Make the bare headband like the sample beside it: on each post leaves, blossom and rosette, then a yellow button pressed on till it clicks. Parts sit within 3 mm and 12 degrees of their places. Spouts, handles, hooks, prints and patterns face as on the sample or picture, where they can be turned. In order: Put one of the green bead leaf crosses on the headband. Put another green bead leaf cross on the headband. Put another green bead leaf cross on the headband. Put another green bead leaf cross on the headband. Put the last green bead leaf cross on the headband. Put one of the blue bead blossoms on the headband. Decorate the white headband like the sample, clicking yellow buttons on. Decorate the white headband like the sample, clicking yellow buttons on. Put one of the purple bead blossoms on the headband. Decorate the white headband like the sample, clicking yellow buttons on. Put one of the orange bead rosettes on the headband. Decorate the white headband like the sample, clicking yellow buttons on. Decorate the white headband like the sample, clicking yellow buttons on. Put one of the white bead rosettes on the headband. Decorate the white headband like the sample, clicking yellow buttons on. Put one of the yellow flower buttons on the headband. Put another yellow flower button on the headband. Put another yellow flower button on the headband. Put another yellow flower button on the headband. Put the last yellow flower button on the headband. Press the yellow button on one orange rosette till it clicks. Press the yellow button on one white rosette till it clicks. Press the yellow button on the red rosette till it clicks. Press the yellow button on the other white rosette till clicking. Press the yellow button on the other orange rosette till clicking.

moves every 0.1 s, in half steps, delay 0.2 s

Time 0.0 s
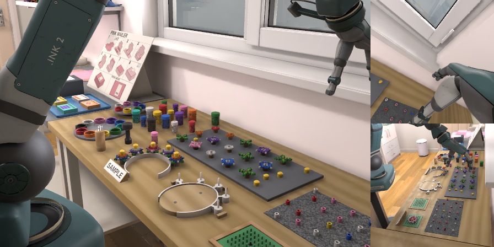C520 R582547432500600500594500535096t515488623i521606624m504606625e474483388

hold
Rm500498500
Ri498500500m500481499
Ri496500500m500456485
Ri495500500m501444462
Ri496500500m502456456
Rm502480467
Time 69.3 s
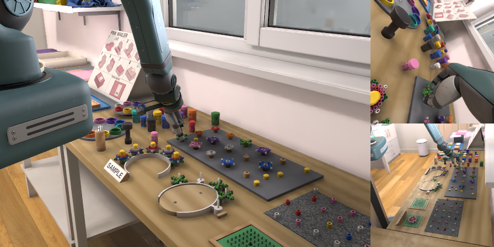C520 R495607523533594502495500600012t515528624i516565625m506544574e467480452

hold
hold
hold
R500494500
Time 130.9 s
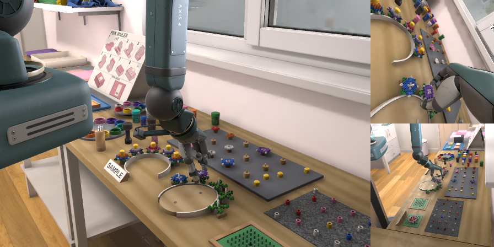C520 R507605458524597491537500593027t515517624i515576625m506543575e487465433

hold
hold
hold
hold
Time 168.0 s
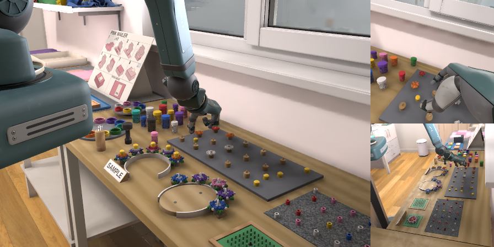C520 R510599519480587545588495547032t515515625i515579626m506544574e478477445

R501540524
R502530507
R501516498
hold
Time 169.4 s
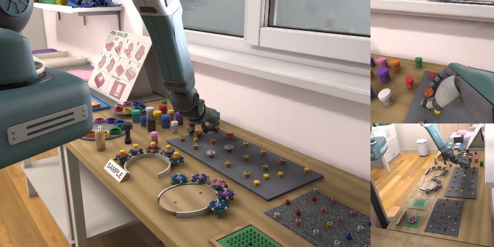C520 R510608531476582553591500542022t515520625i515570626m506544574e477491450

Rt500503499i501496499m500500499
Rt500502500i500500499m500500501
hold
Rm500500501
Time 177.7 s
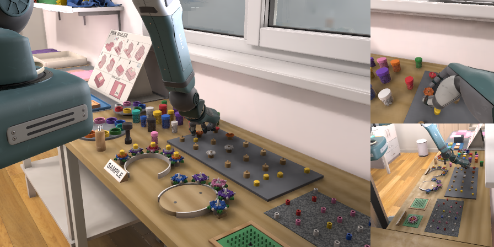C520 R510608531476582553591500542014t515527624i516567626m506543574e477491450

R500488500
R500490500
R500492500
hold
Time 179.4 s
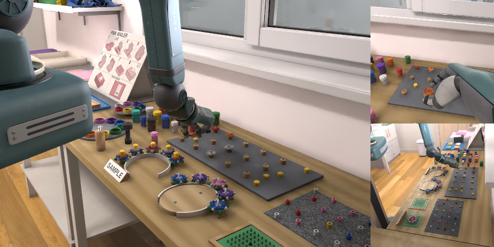C520 R504598500479581554594500535014t515527624i516567626m506543574e478472443

R477502394500510500500
R477502394499510502500
R479502395499510502500
R479506401500510500500
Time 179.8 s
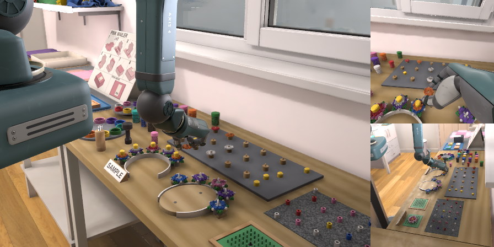C520 R499598479483581556596500529014t515527624i516567626m506543574e482469440

R481514411500510500500
R486522436500508500500
R493524462500506500500
R497518485
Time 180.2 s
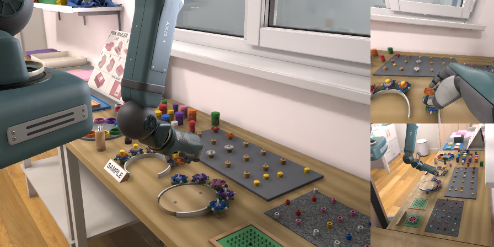C520 R495600459487581557598500522014t515527624i516567626m506543574e488472437

hold
hold
hold
hold
hold
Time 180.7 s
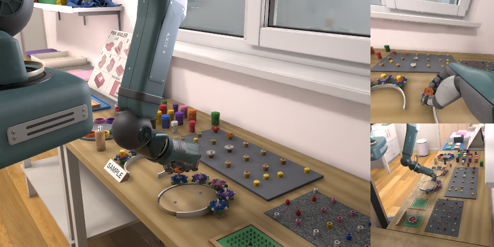C520 R495603456488581557598500520014t515527624i516567626m506543574e490477437

hold
hold
hold
R498502499
R498504499
R500504500
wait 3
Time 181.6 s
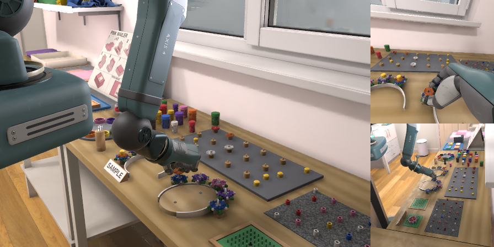C520 R495603456488581557598500520014t515527624i516567626m506543574e490478437

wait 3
R500502500
R500506500
R500506500
R500506500
hold
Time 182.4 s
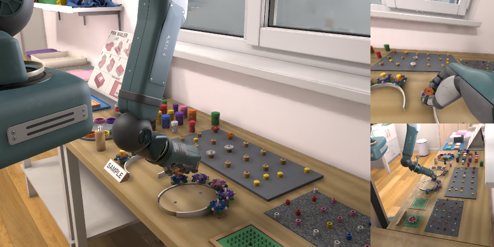C520 R495604456488581557598500520014t515527624i516567626m506543574e490479437

hold
hold
R500500500496498499500
R500500500491494498500
R500498503485488496500
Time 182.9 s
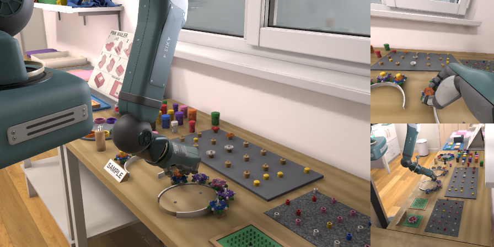C520 R495605456488581557598500520014t515527624i516567626m506543574e490480437

R502498504478482495500
R500498506475478492500
R500498506475476492500
R500498506477476491500
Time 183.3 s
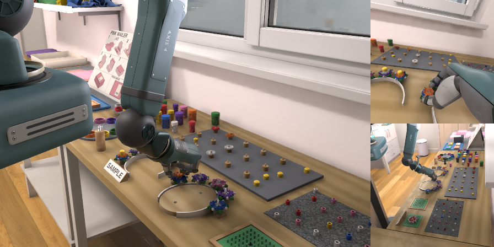C520 R495605456486587548596500528014t515527624i516567626m506543574e489475437

R499498504478474489500
R499500504479474490500
R499500504481474489500
R499498504481472489500
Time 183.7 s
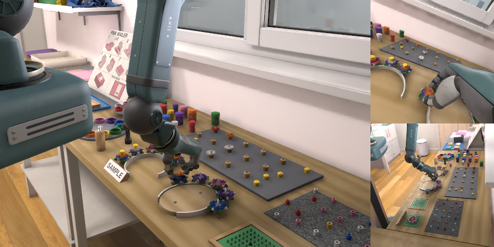C520 R495605456485594530589500545014t515527624i516567626m506543574e487469435

R497498503482470487500
R498498506483470486500
R499500504485472487500
R497500503486472486500
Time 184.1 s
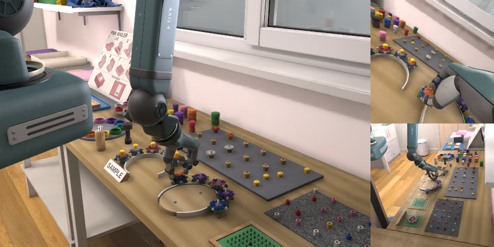C520 R495605457489598514579500562014t515527624i516567626m506543574e485466435

R497500503486472486500
R496500502487472484500
R496500505489472485500
R496500502492478488500
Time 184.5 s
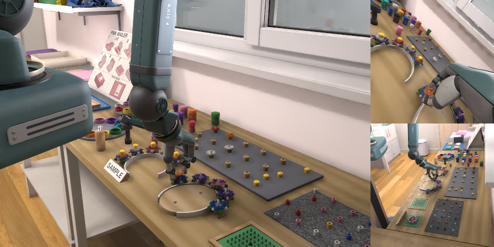C520 R495605457498600502564500576014t515527624i516567626m506543574e484465435

R499500502494486492500
hold
R499500502498498499500
hold
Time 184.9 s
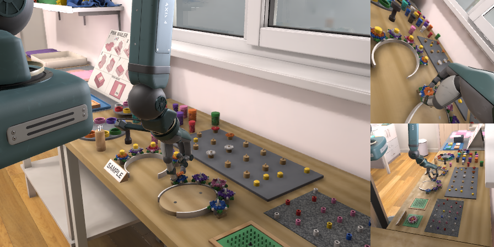C520 R494605457506600496552500586014t515527624i516567626m506543574e483464436

hold
hold
Rt500496500i500504500
hold
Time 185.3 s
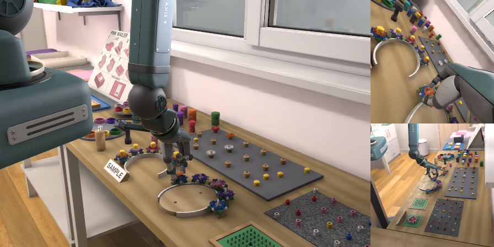C520 R494605457507600496551500586014t515527624i516567626m506543574e482464436

hold
hold
R500496500t500499500
R500484500
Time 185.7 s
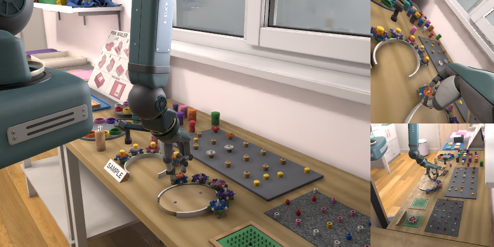C520 R494605457507600496551500586019t515523625i516570626m506543574e482464436

R502474501502502501500
R508470509506508502500
R517472523510516506500
R524482533515522510500
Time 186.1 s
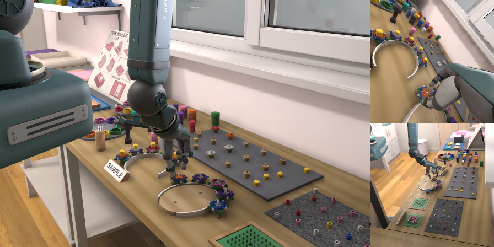C520 R494602457507600496551500586020t515522624i516571626m506543574e482461435

R527492539517526511500
R527498539518528513500
R527500539520528514500
R529500540520526514500
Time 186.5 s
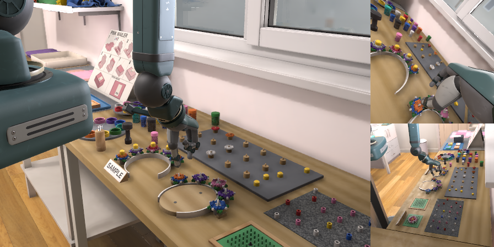C520 R498598463500600505563496578020t515522624i516571626m506543574e481459434

R529500540520526514500
R529500540520526514500
R527500539520526514500
R529500540520526514500
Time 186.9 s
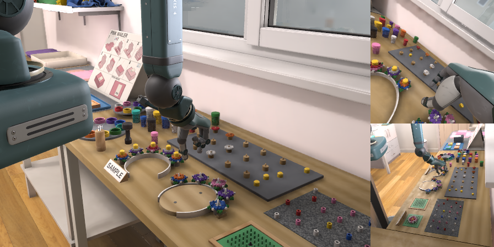C520 R504598472493598519577493563020t515522624i516571626m506543574e483462434

R530502539521526515500
R529502537522524514500
R527502539522524514500
R527508539521524515500
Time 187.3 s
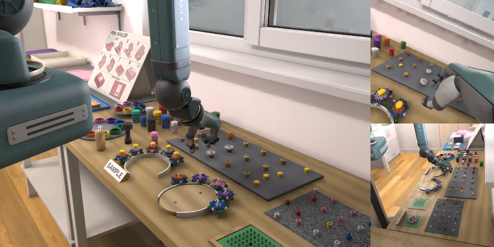C520 R509598481487593535588495547020t515522624i516571626m506543574e484465436

R526518538520522514500
R519532527515516510500
R513540516509510505500
R508536506503504503500
